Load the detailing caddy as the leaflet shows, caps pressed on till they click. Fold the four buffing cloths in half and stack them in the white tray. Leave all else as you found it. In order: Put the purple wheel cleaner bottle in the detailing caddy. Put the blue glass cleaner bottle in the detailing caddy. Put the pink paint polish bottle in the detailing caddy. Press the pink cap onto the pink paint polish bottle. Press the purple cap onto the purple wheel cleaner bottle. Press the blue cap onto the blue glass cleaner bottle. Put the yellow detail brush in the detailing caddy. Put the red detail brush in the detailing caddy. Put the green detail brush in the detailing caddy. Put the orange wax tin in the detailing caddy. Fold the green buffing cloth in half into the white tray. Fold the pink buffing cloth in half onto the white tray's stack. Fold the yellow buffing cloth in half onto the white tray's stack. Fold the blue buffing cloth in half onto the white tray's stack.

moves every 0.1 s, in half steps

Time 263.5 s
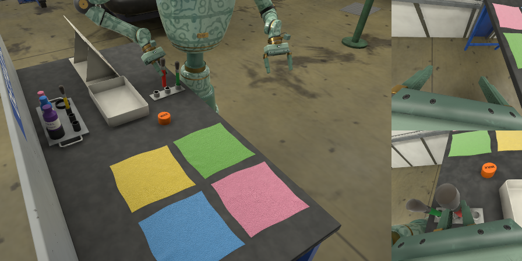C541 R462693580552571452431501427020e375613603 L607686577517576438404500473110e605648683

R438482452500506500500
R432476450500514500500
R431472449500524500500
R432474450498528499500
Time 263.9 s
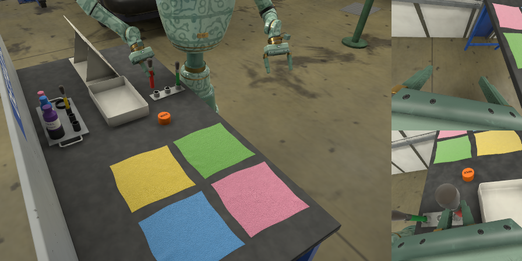C541 R448688569545571446423501437020e372599603 L607686577517576438404500473110e605648683

R436480452497530500500
R441486456499530502500
R444490458500530500500
R447492460500530500500
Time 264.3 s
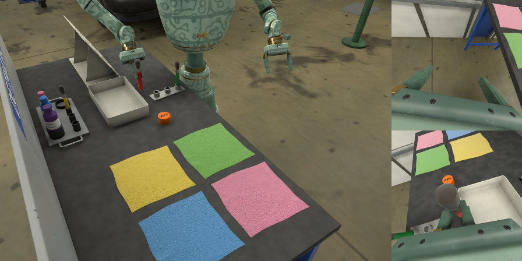C541 R435685559532571437410501456020e371591603 L607686577517576438404500473110e605648683

R450494463500530500500
R454494465500530500500
R455494466500530500500
R455496466500532500500
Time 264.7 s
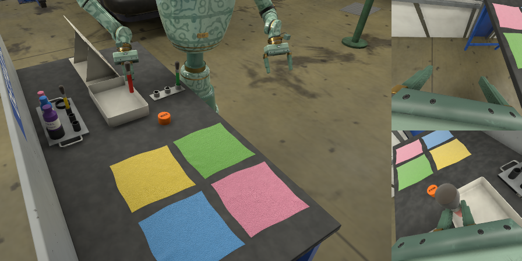C541 R425684551516571432403501477020e371589603 L607686577517576438404500473110e605648683

R457496467500530500500
R460496470500530500500
R459496468499530502500
R459496468499530502500
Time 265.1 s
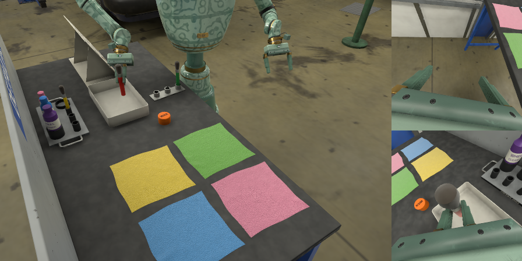C541 R415683544500571429400500500020e371590602 L607686577517576438404500473110e605648683

R459496468500530500500
R459498468500530500500
R458498466500530500500
R455498466500530500500
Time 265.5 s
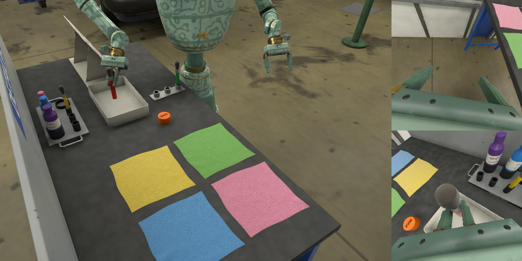C541 R406683537484571431403500523020e371592601 L607686577517576438404500473110e605648683

R454498465500530500500
R455498463500530500500
R456500462500530500500
R454500461500530500500
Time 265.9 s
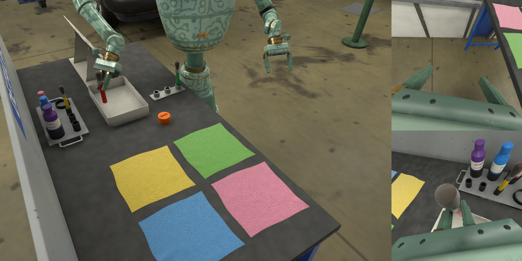C541 R396683528469571437410500544020e372596600 L607686577517576438404500473110e605648683

R456500459500530500500
R457502457500530500500
R455504456500530500500
R453504455500530500500e516530477
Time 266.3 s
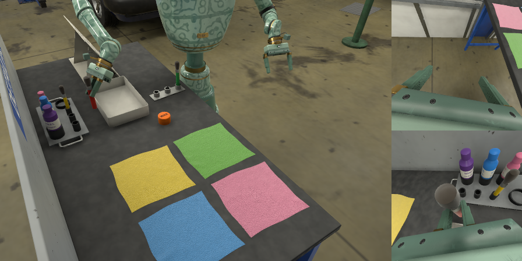C541 R388684520457571444421500561020e375602596 L607686577517576438404500473110e605648683

R452504457500530500500e520528472
R449506457500530500500
R449508462500528500500
R451512466499518502500
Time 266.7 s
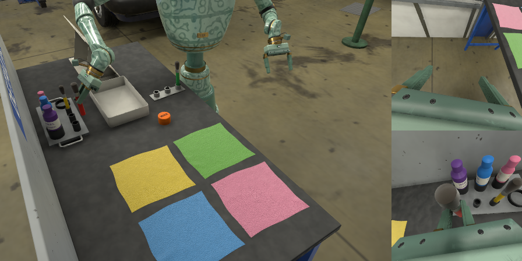C541 R375686509445571456438500579020e379609591 L607686577517576438404500473110e605648683

R456516469499508502500
R464516475
R475512483
R489506492500500500500
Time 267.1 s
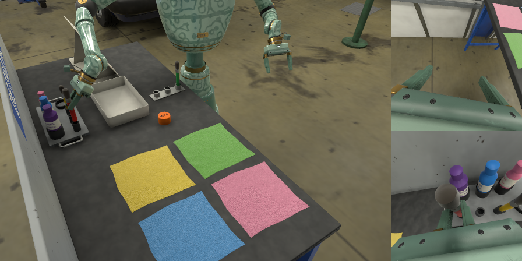C541 R368689504444571458440500580020e382613588 L607686577517576438404500473110e605648683

hold
R500498500
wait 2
R500502500
R498502499
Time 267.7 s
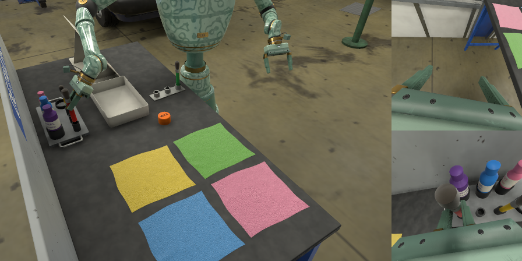C541 R368689504444571458440500580020e383613587 L607686577517576438404500473110e605648683

R498504499
hold
R500502500
R500504500
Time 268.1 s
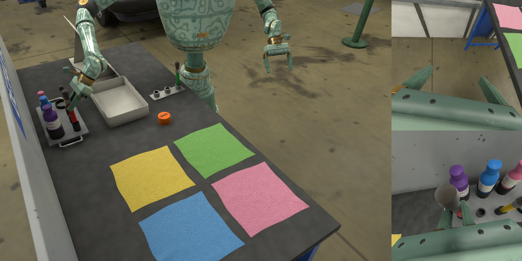C541 R368690504444571458440500580020e383614587 L607686577517576438404500473110e605648683

R500506500
R499508502
R500510503
R502510501
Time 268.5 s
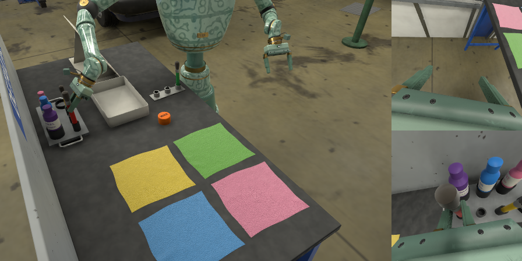C541 R368692504444571458440500580020e384615587 L607686577517576438404500473110e605648683

R500508500
R500508500
R500508500
R500508500
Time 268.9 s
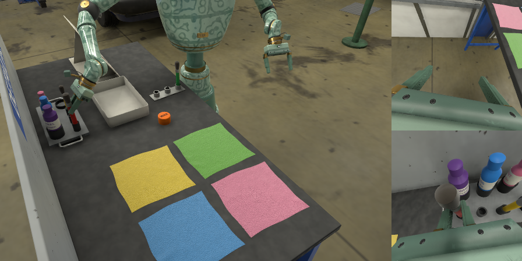C541 R368694504444571458440500580020e384616587 L607686577517576438404500473110e605648683

R499508502
R502510501
R502510501
R500508500
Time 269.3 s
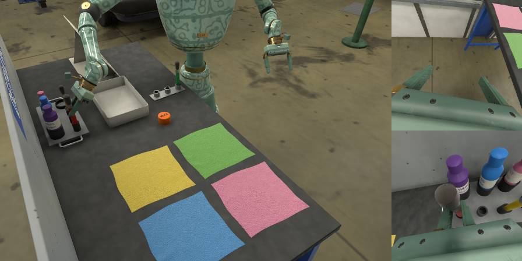C541 R368696504444571458440500580020e385618586 L607686577517576438404500473110e605648683

R500508500
R500508500
R500508500
R500508500
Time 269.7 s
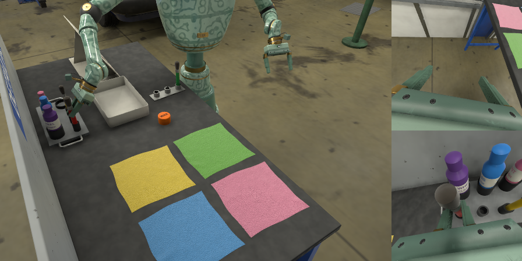C541 R368698504444571458440500580020e386619586 L607686577517576438404500473110e605648683

R502508501
R502508501
R500508500
R499508502
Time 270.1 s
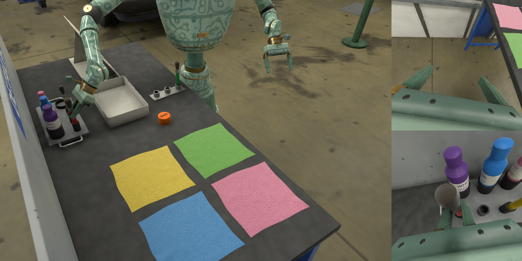C541 R368701504444571458440500580020e387620586 L607686577517576438404500473110e605648683

R499508502
R500508500
R501508498
R502510501
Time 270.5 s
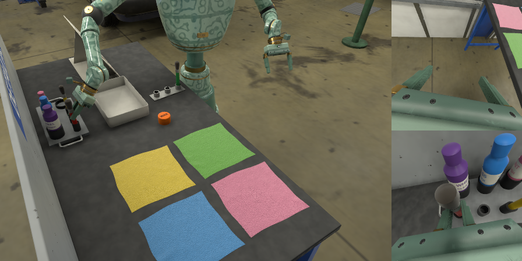C541 R368702504443571458440500580020e388621585 L607686577517576438404500473110e605648683

R500500500
hold
hold
hold
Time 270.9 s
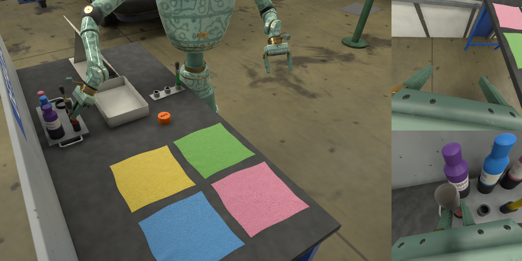C541 R368702504444571458440500580020e388621585 L607686577517576438404500473110e605648683

hold
hold
R500500500500500500524
hold
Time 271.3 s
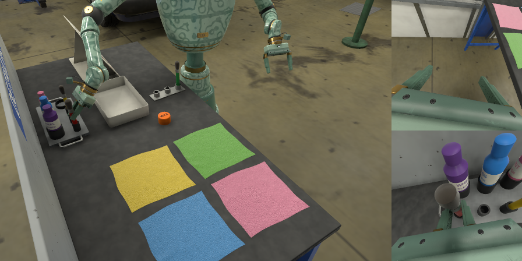C541 R368702504444571458440500580035e388621585 L607686577517576438404500473110e605648683

hold
hold
hold
hold
